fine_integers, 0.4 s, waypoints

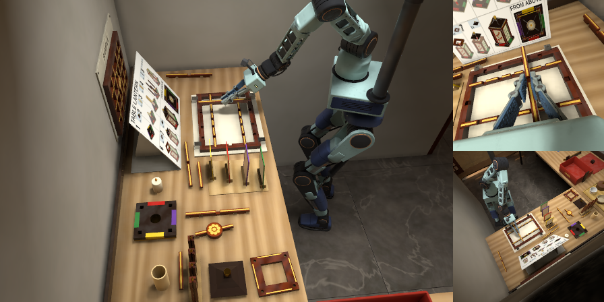R 518 187 83, 72 26 -65, 33 -94 -1, 11. Base. Camera 203 1422 1173, 16 -65 -74, -97 -24 0
51756,18663,8293,-26882,-4542,-12404,1123,0,0,0

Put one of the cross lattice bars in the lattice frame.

51027,19098,5893,-26900,-4541,-12449,0,-2,0,0
